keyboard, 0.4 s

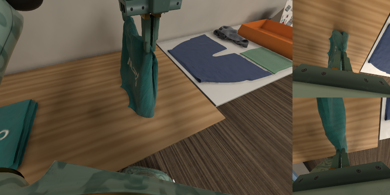R 9 133 259, 0 100 0, 92 0 39, 5. L -76 130 474, 1 100 0, 92 -1 39, 6. Base. Head 9 54. Camera 448, 0 81 58, 100 0 0

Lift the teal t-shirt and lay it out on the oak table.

R> x5 L> x1
